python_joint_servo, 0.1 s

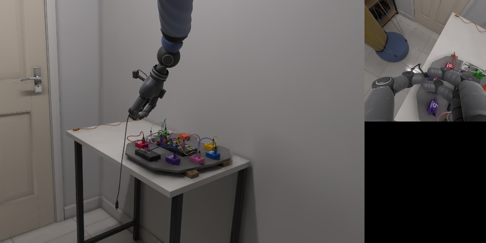R joints 73 88 -95 116 -54 14 113, 525 -479 1026, 6 48 -87, 99 5 10, 0, tips 0 -10 158, 15 13 160, -15 2 156. Torso joints 912. Base. Camera -452 -1096 1335, 88 39 -27, 42 -91 6
arm.servo_j([1.273, 1.531, -1.654, 2.027, -0.947, 0.241, 1.972])
arm.gripper.move(0.000)
arm.move_thumb(0.000, -0.010, 0.158)
arm.move_index(0.015, 0.013, 0.160)
arm.move_middle(-0.015, 0.002, 0.156)
torso.move(0.912)
base.move(0.000, 0.000, 0.000)

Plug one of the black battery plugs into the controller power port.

arm.servo_j([1.336, 1.477, -1.718, 1.890, -0.937, 0.297, 2.158])
arm.move_thumb(0.000, -0.001, 0.155)
arm.move_index(0.015, -0.007, 0.146)
arm.move_middle(-0.015, -0.002, 0.153)
torso.move(0.913)
